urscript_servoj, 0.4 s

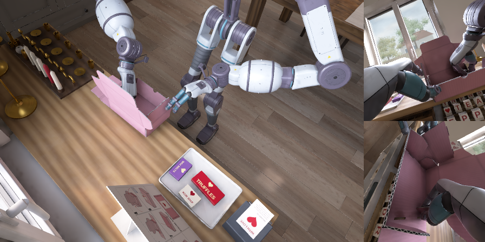R joints 60 45 -89 110 11 -46 19, 594 -80 785, 44 -25 -86, 46 89 -2, 0, tips 19 45 153, 28 62 154, 6 64 152. L joints 2 47 -52 122 -68 -53 111, 451 134 825, 69 -19 -70, -72 -10 -69, 45, tips 61 -39 150, 28 -127 154, 6 -81 155. Torso joints 551. Camera 956 563 1720, -44 -34 -83, -68 73 6
servoj([1.0517, 0.7820, -1.5606, 1.9259, 0.1927, -0.8083, 0.3296]) # right
rq_move(255) # right
set_thumb([0.019, 0.045, 0.153]) # right
set_index([0.028, 0.062, 0.154]) # right
set_middle([0.006, 0.064, 0.152]) # right
servoj([0.0416, 0.8286, -0.9007, 2.1301, -1.1934, -0.9211, 1.9344]) # left
rq_move(160) # left
set_thumb([0.061, -0.039, 0.150]) # left
set_index([0.028, -0.127, 0.154]) # left
set_middle([0.006, -0.081, 0.155]) # left
set_torso([0.551])

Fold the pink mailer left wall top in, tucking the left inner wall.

servoj([1.0490, 0.7764, -1.5683, 1.9058, 0.1966, -0.8011, 0.3250]) # right
set_thumb([0.024, 0.068, 0.145]) # right
set_index([0.029, 0.049, 0.148]) # right
set_middle([0.006, 0.061, 0.151]) # right
servoj([0.0631, 0.8101, -0.8885, 2.1218, -1.1650, -0.9229, 1.9094]) # left
rq_move(169) # left
set_thumb([0.062, -0.044, 0.148]) # left
set_torso([0.550])
